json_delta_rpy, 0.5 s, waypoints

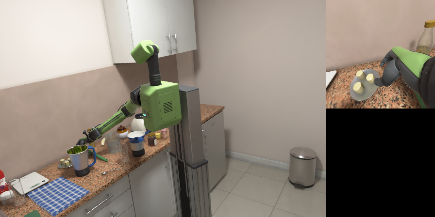R 434 -654 962, 72 -1 -69, -2 -100 0, 29, tips 15 16 124, 15 77 126, 6 43 75, -10 40 66. Base. Camera 672 1128 1703, -48 -83 -29, -84 52 -11

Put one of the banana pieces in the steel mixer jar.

{"arm": {"position": {"x": 52.5, "y": -0.7, "z": -55.9}, "rotation": {"roll": 0.2, "pitch": 0.1, "yaw": -0.1}, "thumb": {"thumb_x": 0.3, "thumb_y": -0.3, "thumb_z": 0.1}, "index": {"index_x": 0.0, "index_y": 0.1, "index_z": -0.8}, "middle": {"middle_x": 0.0, "middle_y": 0.0, "middle_z": 0.4}, "ring": {"ring_x": 0.0, "ring_y": -0.1, "ring_z": 0.0}}, "base": {"forward": 0.1, "left": 0.0, "turn_left": 0.0}}
